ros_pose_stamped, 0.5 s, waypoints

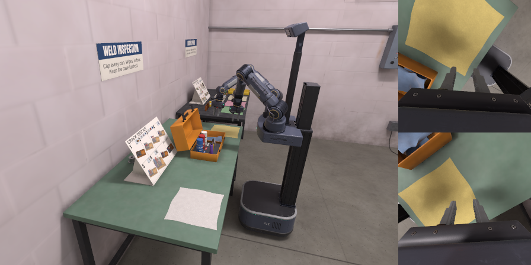R 548 -149 141, 10 20 -97, 89 -45 0, 36. L 364 -69 141, 3 -5 -100, -90 -44 -1, 36. Base. Camera 215 1754 804, 23 -89 -40, -97 -26 2
right_pose: {position: {x: 0.5477, y: -0.1489, z: 0.1411}, orientation: {x: -0.847, y: -0.519, z: -0.097, w: 0.061}}
right_gripper: {position: 0.0358}
left_pose: {position: {x: 0.3644, y: -0.0687, z: 0.1413}, orientation: {x: 0.847, y: -0.531, z: 0.027, w: 0.013}}
left_gripper: {position: 0.0357}
base: {forward: 0.0000, left: 0.0000, turn_left: 0.000}

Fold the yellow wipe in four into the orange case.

right_pose: {position: {x: 0.5621, y: -0.1457, z: 0.1210}, orientation: {x: -0.923, y: -0.377, z: -0.068, w: 0.037}}
left_pose: {position: {x: 0.3536, y: -0.0899, z: 0.1211}, orientation: {x: 0.921, y: -0.390, z: 0.017, w: 0.008}}
base: {forward: 0.0000, left: 0.0001, turn_left: 0.000}
